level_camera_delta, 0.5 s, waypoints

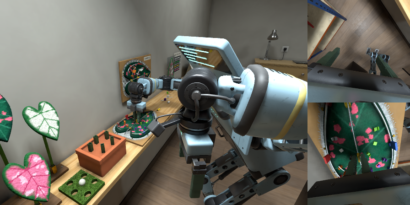R -104 518 904, 0 100 0, 89 0 -45, 14. L 85 309 296, 0 100 0, -4 0 100, 110. Base. Camera 1390, 0 41 91, 100 0 0

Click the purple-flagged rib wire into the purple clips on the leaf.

R518467510500503500511 L500501500
